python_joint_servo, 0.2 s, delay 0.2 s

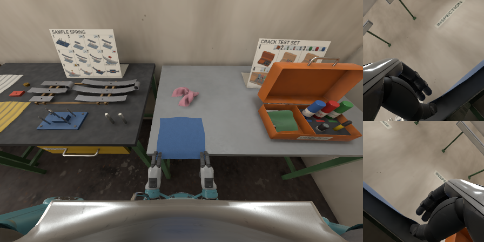R joints 8 24 -84 83 -103 -91 122, 325 -100 832, 94 1 -34, 34 0 94, 17, tips 16 29 124, 21 63 125, 4 61 125. L joints 16 25 -97 84 -94 -100 120, 325 107 831, 94 1 -34, -34 0 -94, 16, tips 16 -29 124, 21 -60 126, 4 -61 126. Torso joints 353. Base. Head 0 54. Camera 126 0 1399, 58 0 -81, 0 -100 0
right.servo_j([0.138, 0.425, -1.462, 1.456, -1.801, -1.588, 2.122])
right.gripper.move(0.017)
right.move_thumb(0.016, 0.029, 0.124)
right.move_index(0.021, 0.063, 0.125)
right.move_middle(0.004, 0.061, 0.125)
left.servo_j([0.287, 0.435, -1.687, 1.460, -1.643, -1.746, 2.102])
left.gripper.move(0.016)
left.move_thumb(0.016, -0.029, 0.124)
left.move_index(0.021, -0.060, 0.126)
left.move_middle(0.004, -0.061, 0.126)
torso.move(0.353)
base.move(0.000, 0.000, 0.000)
head.move(0.001, 0.948)

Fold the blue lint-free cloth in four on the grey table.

right.servo_j([0.131, 0.425, -1.464, 1.457, -1.807, -1.594, 2.121])
right.gripper.move(0.005)
right.move_thumb(0.015, 0.036, 0.124)
right.move_index(0.021, 0.056, 0.125)
right.move_middle(0.004, 0.053, 0.125)
left.servo_j([0.279, 0.435, -1.690, 1.460, -1.650, -1.753, 2.101])
left.gripper.move(0.001)
left.move_thumb(0.015, -0.036, 0.124)
left.move_index(0.021, -0.050, 0.125)
left.move_middle(0.004, -0.051, 0.125)
